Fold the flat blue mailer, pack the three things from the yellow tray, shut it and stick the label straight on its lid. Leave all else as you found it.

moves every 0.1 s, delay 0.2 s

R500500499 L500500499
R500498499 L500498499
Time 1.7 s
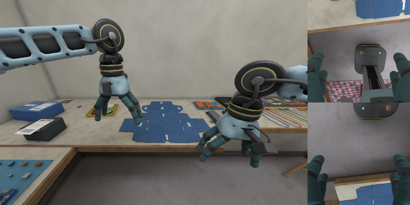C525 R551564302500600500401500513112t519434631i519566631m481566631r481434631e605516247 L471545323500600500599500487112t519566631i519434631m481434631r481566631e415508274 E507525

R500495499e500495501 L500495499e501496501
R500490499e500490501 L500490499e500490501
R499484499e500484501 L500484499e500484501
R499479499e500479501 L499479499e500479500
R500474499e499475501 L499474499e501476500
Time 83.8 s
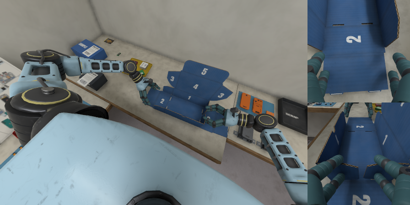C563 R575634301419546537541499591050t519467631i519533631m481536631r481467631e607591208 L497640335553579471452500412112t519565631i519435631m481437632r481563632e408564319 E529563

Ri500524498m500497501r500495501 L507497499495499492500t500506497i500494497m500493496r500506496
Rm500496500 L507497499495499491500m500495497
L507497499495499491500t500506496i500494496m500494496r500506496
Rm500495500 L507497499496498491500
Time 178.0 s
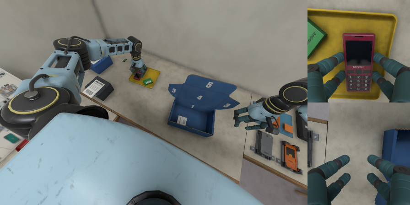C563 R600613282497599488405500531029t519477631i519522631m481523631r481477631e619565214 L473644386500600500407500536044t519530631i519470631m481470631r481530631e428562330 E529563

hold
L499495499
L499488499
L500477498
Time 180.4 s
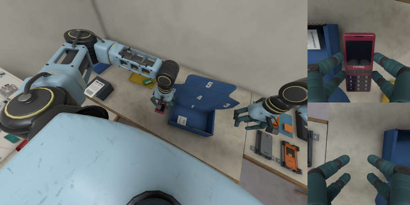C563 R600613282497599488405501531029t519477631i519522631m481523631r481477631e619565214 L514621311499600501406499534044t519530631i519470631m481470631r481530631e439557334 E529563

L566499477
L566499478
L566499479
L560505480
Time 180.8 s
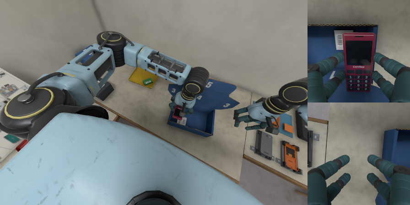C563 R600613282497599488405500531029t519477631i519522631m481523631r481477631e619565214 L533621304499600500406499534044t519530631i519470631m481470631r481530631e464559333 E529563

L551516483
L535528488
L519537494
L507539497e508516489
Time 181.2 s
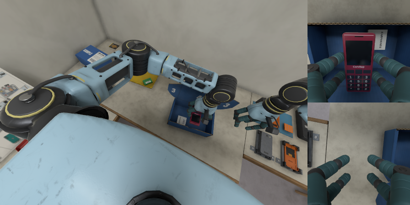C563 R599613282497599488405500531029t519477631i519522631m481523631r481477631e619565214 L554622297498600500406498534044t519530631i519470631m481470631r481530631e484561324 E529563

L501536499e503514493
L499530500e503511494
L499524500
L499519500
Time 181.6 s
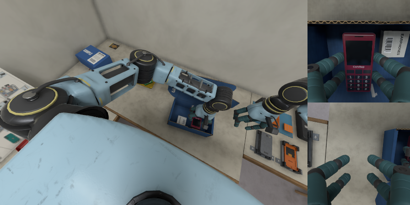C563 R599613282497599488405500531029t519477631i519522631m481523631r481477631e619565214 L560636295499600500406499534044t519530631i519470631m481470631r481530631e489566320 E529563

L498517500
L498513500t500495499i500508498m500509498r500492498
Lt500499500i500499500m500499500r500499500
Lt500502500i500498500m500498500r500502500
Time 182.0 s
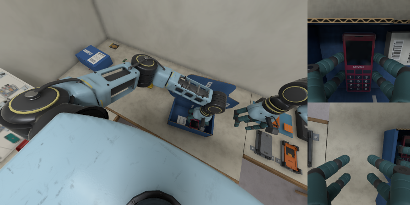C563 R599613282497599488405500531029t519477631i519522631m481523631r481477631e619565214 L560644295499600500406499534044t519530631i519470631m481470631r481530631e489570318 E529563

Lt500504500i500496500m500496500r500504500
hold
Li500498500
hold
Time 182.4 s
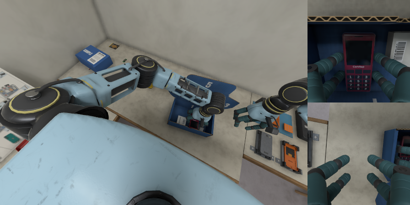C563 R599613282497599488405500531029t519477631i519522631m481523631r481477631e619565214 L560645295500600500406500534049t519532631i519467631m481467631r481532631e489571318 E529563

Lt500501500r500501500
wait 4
L498500500
hold
hold
hold
L499492500
L499483500
L499469500
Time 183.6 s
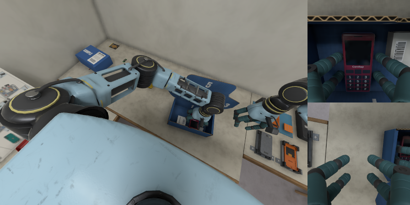C563 R599613282497599488405500531029t519477631i519522631m481523631r481477631e619565214 L559645296500600500406500534053t519535631i519466631m481466631r481534631e489571318 E529563

L497458500
L491451502
L480451505501500500500
L463464511502500500500e469479524
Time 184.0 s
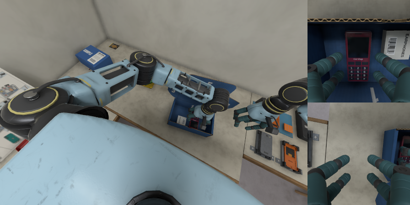C563 R599613282497599488405500531029t519477631i519522631m481523631r481477631e619565214 L559638296500600500406500534053t519535631i519466631m481466631r481534631e488567320 E529563

L446479516502500500500t500501500i500499500m500499500r500501500
L435491519503500500500
L430495520503500500500
L429497520503500500500
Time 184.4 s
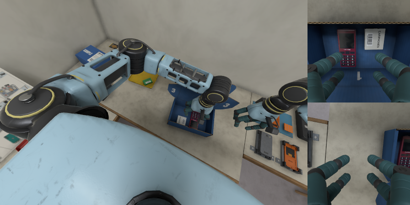C563 R599613282496599488405500531029t519477631i519522631m481523631r481477631e619565215 L549623299501600502406500534053t519535631i519465631m481465631r481535631e478560328 E529563

L429498520503500500500i500499500m500499500r500501500
L430498521503500500500
L431498524503501500500e424488498
L435499532503506500500
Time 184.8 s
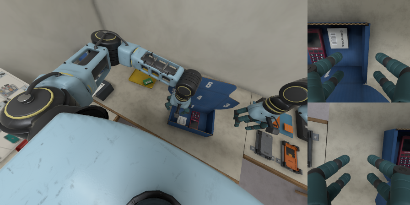C563 R600613282496599488405500531029t519477631i519522631m481523631r481477631e619565214 L526622306503600506406501534055t519535631i519465631m481465631r481535631e456558334 E529563

L441500542502511500500t500501500i500499500m500499500r500501500
L453502554501519500500
L464503565501524501500
L474504572501529501500
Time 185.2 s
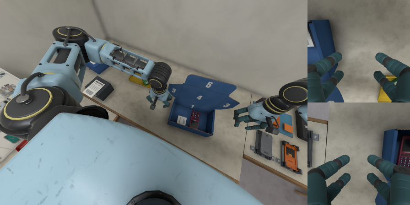C563 R600613282497599488405500531029t519477631i519522631m481523631r481477631e619565214 L505621317505599509408501540055t519536631i519464631m481464631r481536631e430554332 E529563

L480504576501531501500
L482504577501532500500
L483505575501532500500
L484508567501528500500e509499505
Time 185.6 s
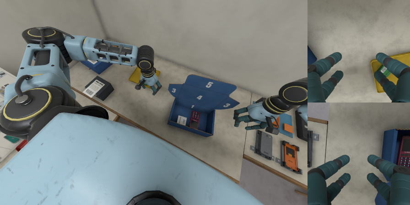C563 R600613282497599488405500531029t519477631i519522631m481523631r481477631e619565214 L495622340507600507425500566056t519536631i519464631m481464631r481536631e417552327 E529563

L487512555501523500500
L492517535502515500500
L496518517
L498514504
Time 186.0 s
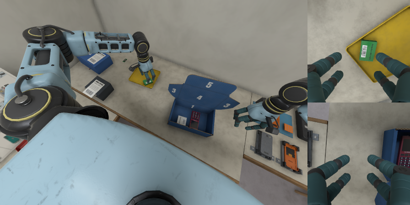C563 R600613282497599488405500531029t519477631i519522631m481523631r481477631e619565214 L490624361509600504449501586056t519536631i519464631m481464631r481536631e418552327 E529563

L499507500
hold
L500500499500500500500
L500500499
